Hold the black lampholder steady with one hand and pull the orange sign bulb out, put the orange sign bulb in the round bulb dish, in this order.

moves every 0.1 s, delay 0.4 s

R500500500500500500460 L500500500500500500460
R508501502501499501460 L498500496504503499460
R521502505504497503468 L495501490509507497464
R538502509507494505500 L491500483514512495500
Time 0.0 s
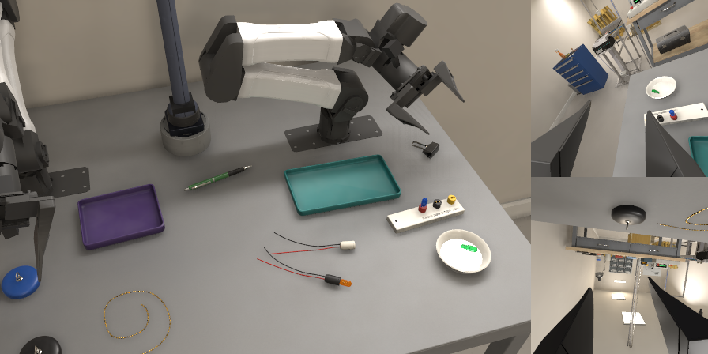C546 R415666360533532411589520540075 L580653436557526422430564470075

R553500512509492507500 L488500479518517494500
R562500515510490508500 L487500477520520493500
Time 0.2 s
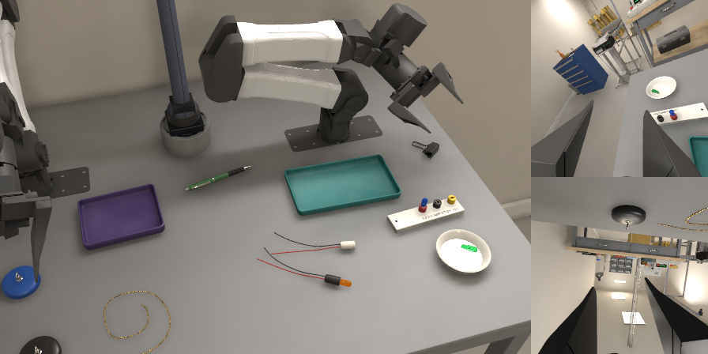C546 R415667360533533411589520541045 L580654435556527422430565472047

R568502516511489508500 L486501474521522492500
R569505517512489508500 L485502473520524491500
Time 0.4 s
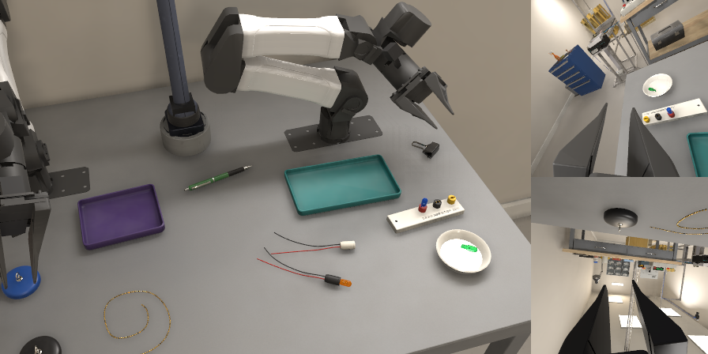C546 R422668362535538415587521545034 L578654432551533420430569483033

R568506517512488509500 L486502473519525491500
R568506518512488509500 L487502474517526492500
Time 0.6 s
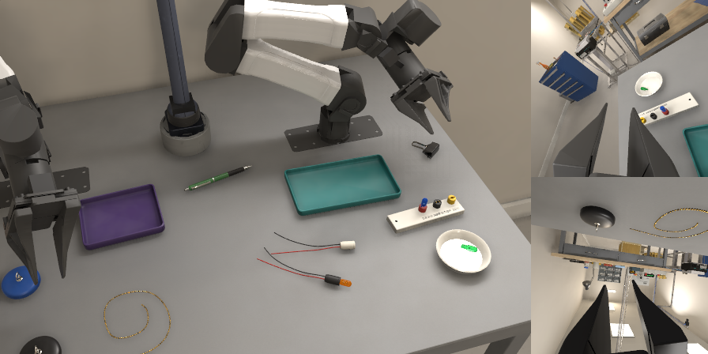C546 R434668365539546420582523552034 L576654428542541419432573502033

R569506518512487508500 L486501473516528492500
R570507518512487508500 L486501473515528493500
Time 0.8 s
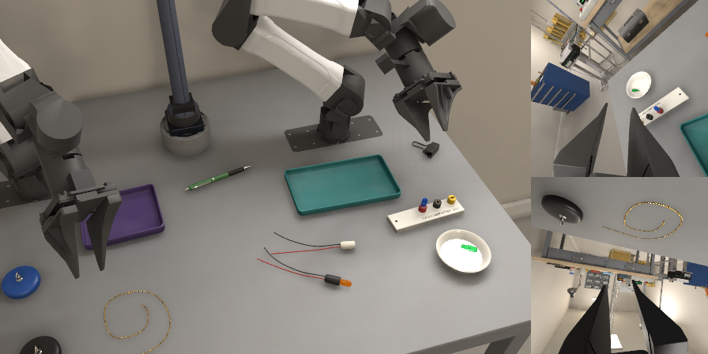C546 R448669368542553427577522560034 L572654422531550419438575522033

R572509518513486508500 L486502474514529493500
R573511518513486508500 L486501475512530493500
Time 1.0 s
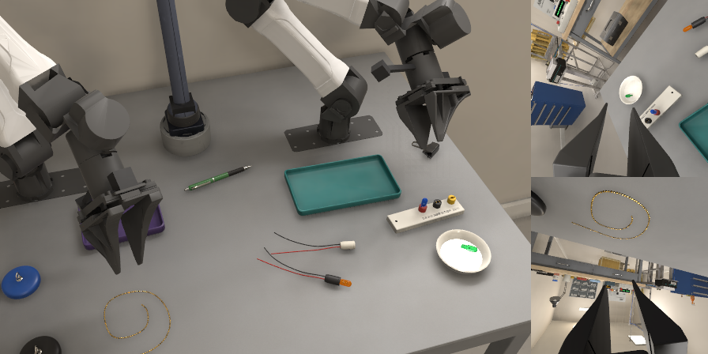C546 R461670371545561435570521568034 L570655417520558421448575541033

R570513517512486507500 L486502474510531494500
R567515516512486507500 L486502474508531495500
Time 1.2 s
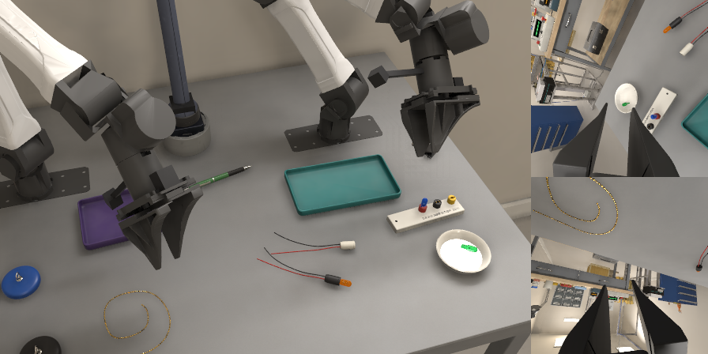C546 R474670374547568443563519575034 L567655412507565424461572557033

R565517515512486507500 L485502474507532496500
R557519512511487506500 L485501475506531497500
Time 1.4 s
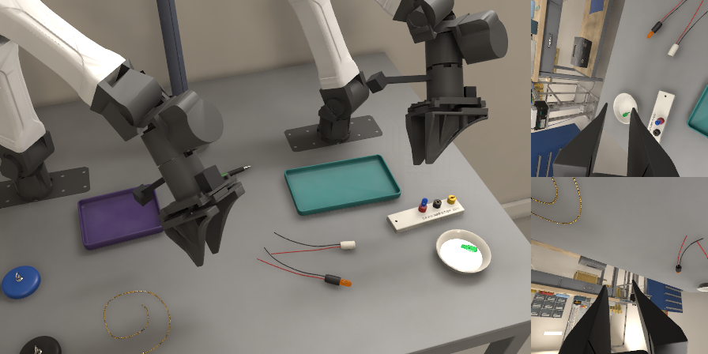C546 R493672377549575456553515584034 L563655406493572431481567572033

R548520508509488506500 L486500476504529498500
R536521505508490505500 L487500479502526500500
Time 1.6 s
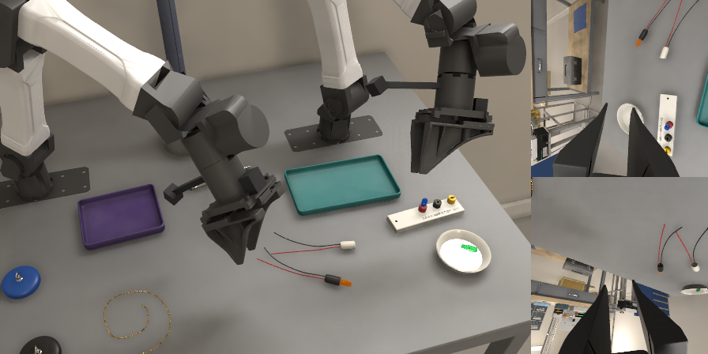C546 R503673379549579463547511588034 L561655402484575435494565576033

R526521503506492504500 L489500483501522501500
R514517504504495503500 L492500489501515501500
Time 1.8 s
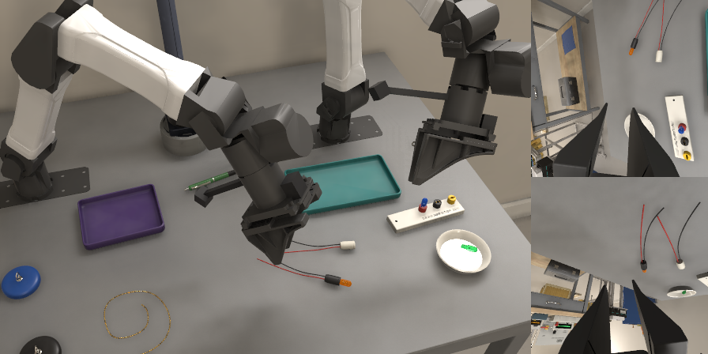C546 R515676381550582473539506592034 L559656397473578443512561578033

R507511503 L495500494
hold
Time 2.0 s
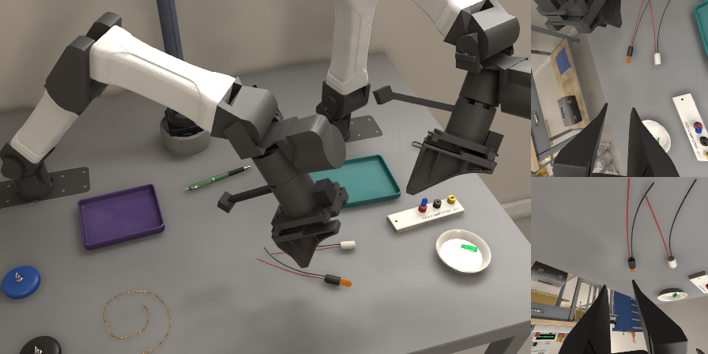C546 R523679381550584480533503594034 L556656393464579450526560576033

R501505502
R501505502501499501496
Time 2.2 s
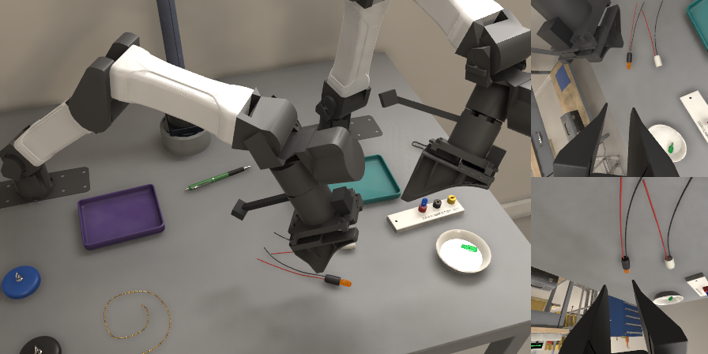C546 R526681381549586484530501595034 L555656390458579455534560573033

R504509502501500501500
R508516503500502500500
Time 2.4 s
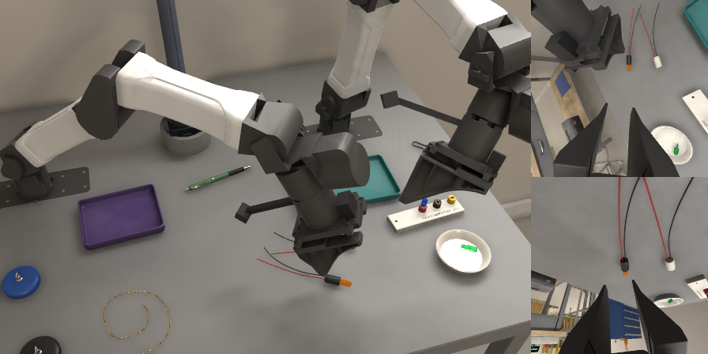C546 R526682381549586484530501595034 L555656390458579456535559572033

R508524504500504501500
R505529507501504503500
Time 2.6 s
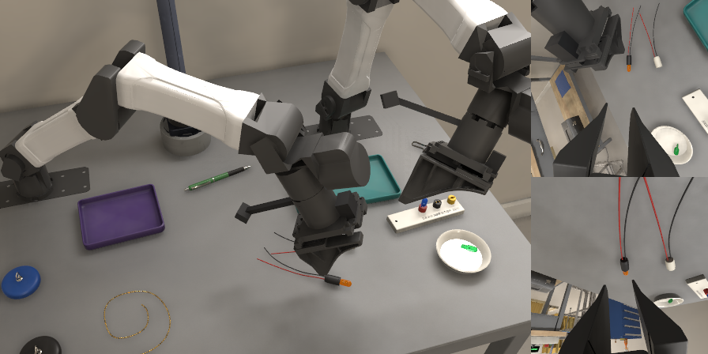C546 R526682381549586484530501595034 L555656390458579456535559572033

R501530507501503503500
R501527505501502503500
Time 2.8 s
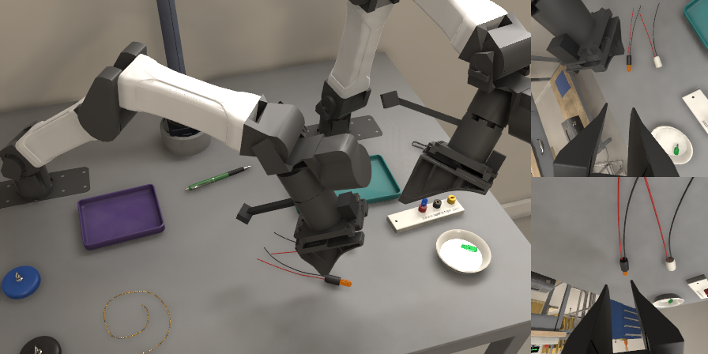C546 R528684381549586484531501595030 L555656390458579456535559572033

R500522503
R501516502500501501500
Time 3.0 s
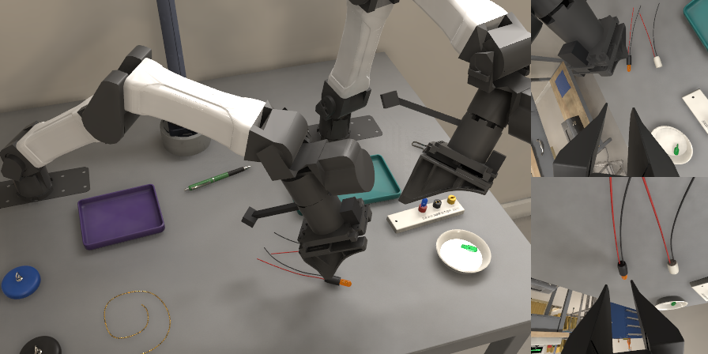C546 R529687382548586482534501594030 L555656390458579456535559572033

R501512501
R501512501
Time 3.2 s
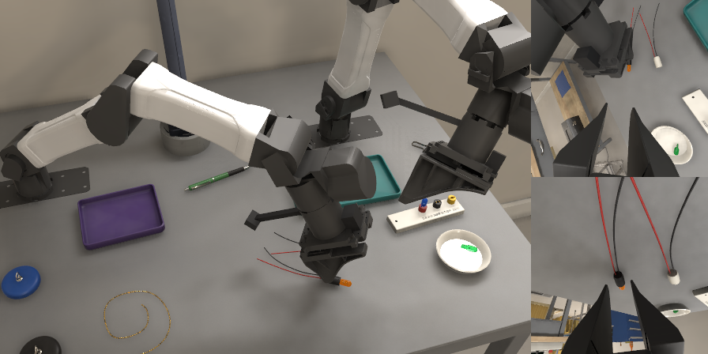C546 R529692383547587482535500594030 L555656390458579456535559572033

hold
hold
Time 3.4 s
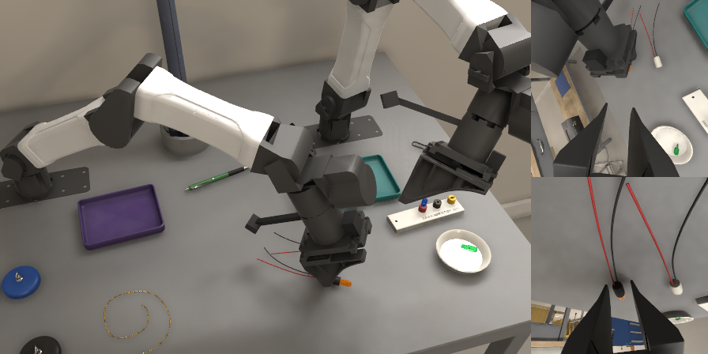C546 R529693383546587482535500594030 L554656390458579456535559572033

R502503498500501499495
R502495496500501497500
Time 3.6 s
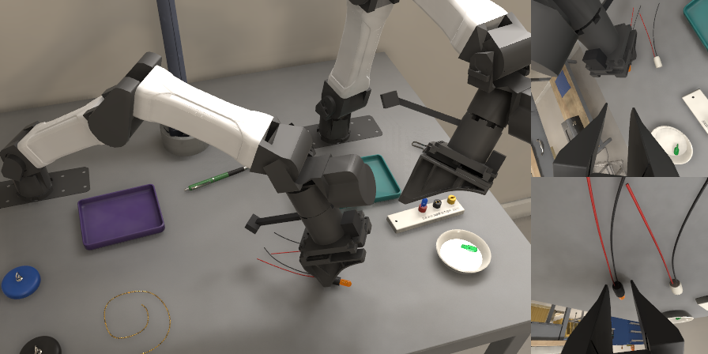C546 R529693383546587482535500594030 L555656390458579456535559572033

R502494498499501497495
hold
R501494497499501498495
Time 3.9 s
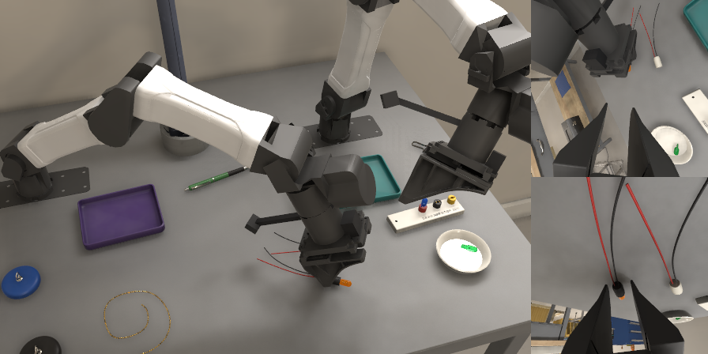C546 R529693383546587482535500594027 L555656390458579456535559572033

hold
R501494498500501498495
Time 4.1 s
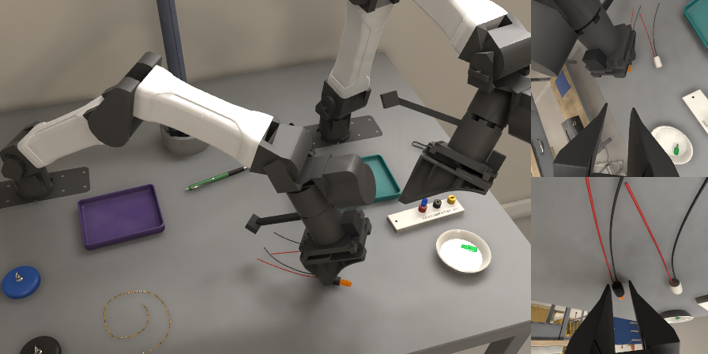C546 R529693383547586482535500594020 L555656390458579456535559572033

hold
R501494498499501499496
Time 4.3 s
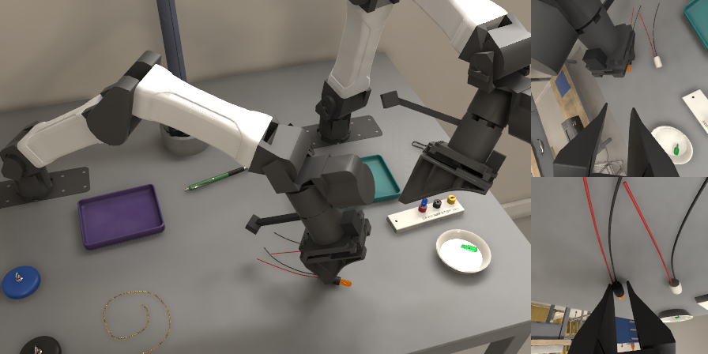C546 R529693383548586482536500593015 L555656390458579456535559572033

hold
hold
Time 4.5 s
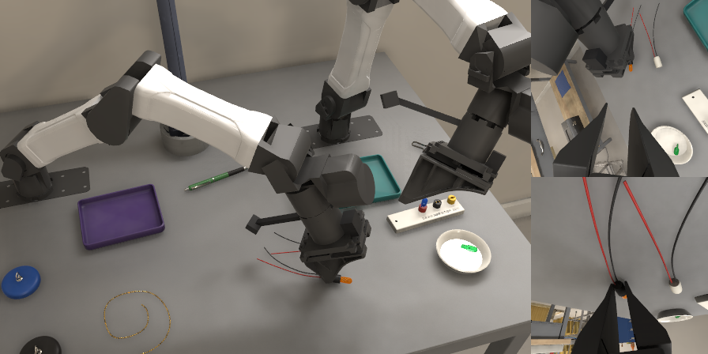C546 R529693383548586482536500593013 L554656390458579456535559572033

R501492498500500498500 L498501498500501501495
R501485499500499494500 L492506496
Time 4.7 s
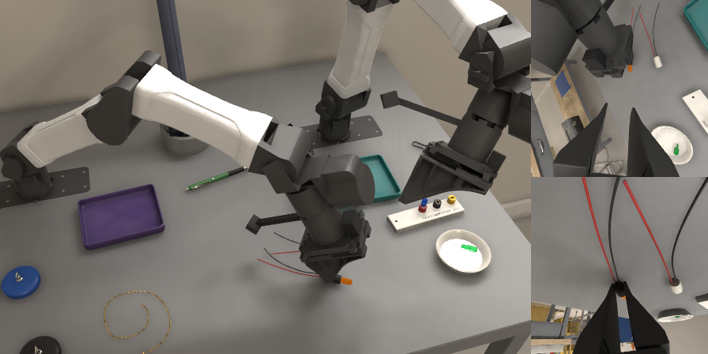C546 R529693383547586482536500593013 L555656390458579456535559572033

R501477500501498490500 L484512493500499501500
R500470499501498485500 L476521491
R500467497501498481500 L473524490501498502500
R498470498501498481500 L475523489
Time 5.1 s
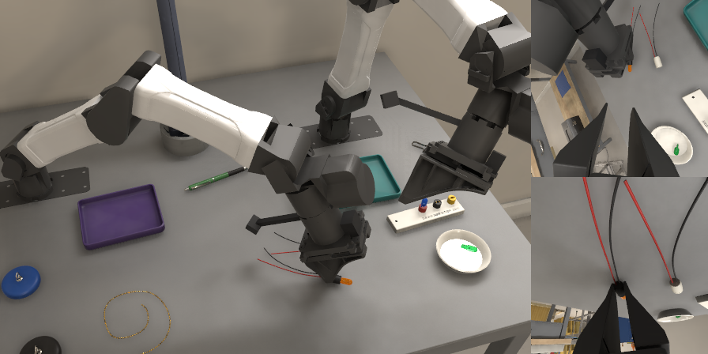C546 R529693383548586482536499593013 L554656390458579456535559572028

R498475500501498484500 L479521490501498501500
R499483501501498490500 L484517492501498501500
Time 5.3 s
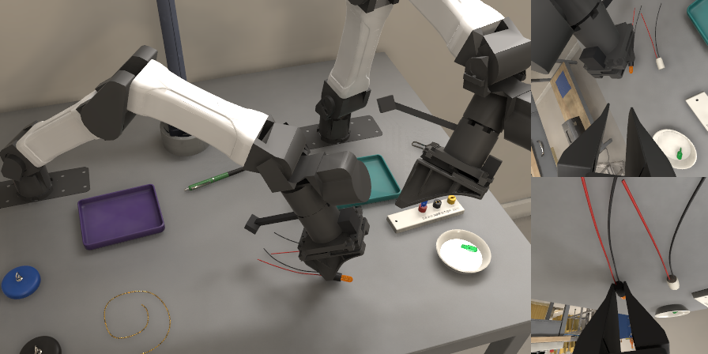C546 R529690383554583484534496594013 L551659388457579456534560573028

L488514494
L493510497
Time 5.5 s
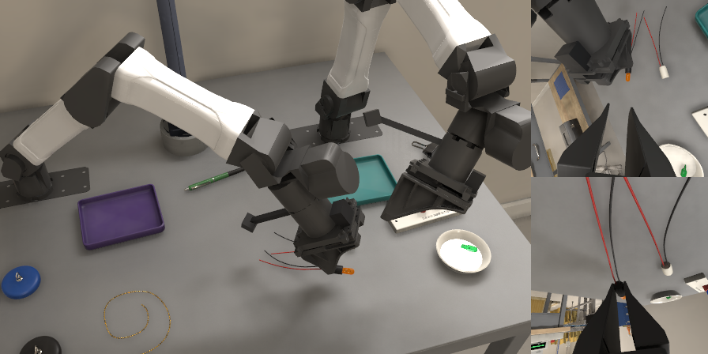C546 R529685383564576485532491594013 L546664386456578456533559574028

R499494499
hold
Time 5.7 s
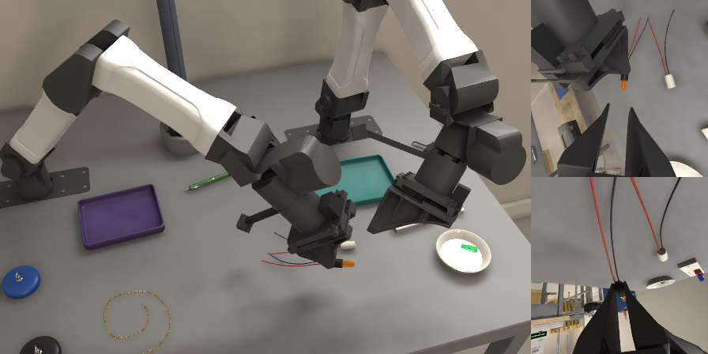C546 R529681383571570487530488595013 L542668384456578456531559574028

hold
hold
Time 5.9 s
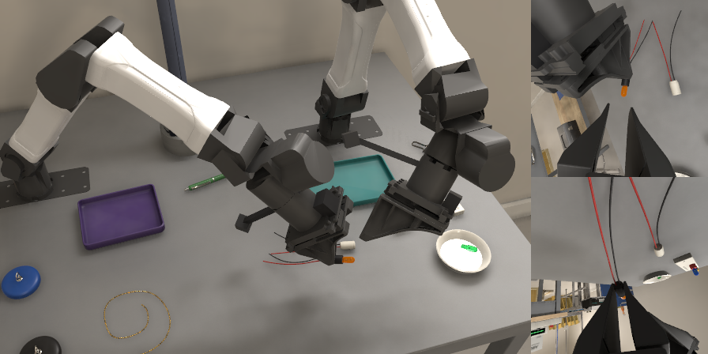C546 R529681383571569488529487595013 L540670383456578455531560574028

L495512499502500502496
L492519498502500503500
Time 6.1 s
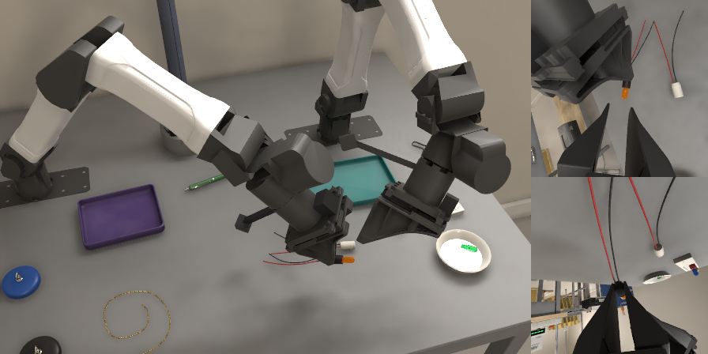C546 R529681383571569488529487595013 L540670383456578455531560574028

L489522497
L489520497501499502500
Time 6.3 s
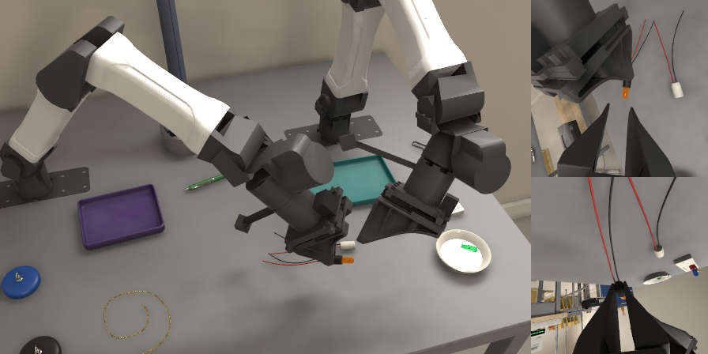C546 R529681383571569488529487595013 L540670383456578455531560574028

L491518496
L494517497501499500500
